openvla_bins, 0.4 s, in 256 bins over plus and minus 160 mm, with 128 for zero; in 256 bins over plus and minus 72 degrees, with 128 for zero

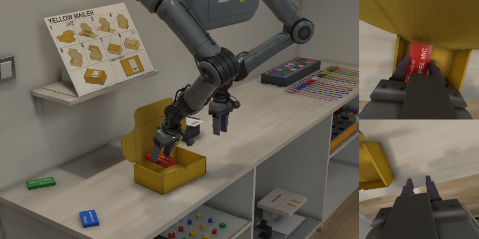R 161 43 2247, 0 94 35, 68 -26 69, 35. L -70 130 2091, -29 76 59, 69 -26 68, 54. Base. Camera 969, -1 -94 -35

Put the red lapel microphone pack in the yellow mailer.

128 128 128 128 128 128 95 128 167 142 128 128 128 136 128 128 128
